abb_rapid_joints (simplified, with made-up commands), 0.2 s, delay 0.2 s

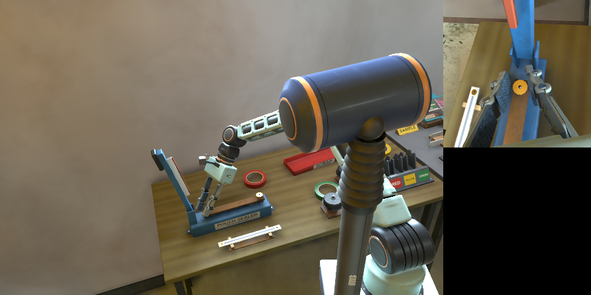R joints -18 55 44 78 6 54 89, 335 537 103, -44 46 -77, 73 69 0, 28. Torso joints 243. Base. Camera -522 267 965, 81 16 -57, 10 -99 -13
MoveAbsJ [-18.1,55.2,43.5,78.4,6.1,53.6,89.2], v10, fine, tool0;
g_MoveTo 28.4;
Set_torso [243.4];
Set_base [0.0,0.0,0.0];

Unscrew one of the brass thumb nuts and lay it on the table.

MoveAbsJ [-16.8,55.1,43.3,78.5,6.4,54.4,88.6], v50, fine, tool0;
Set_base [0.2,0.0,0.0];
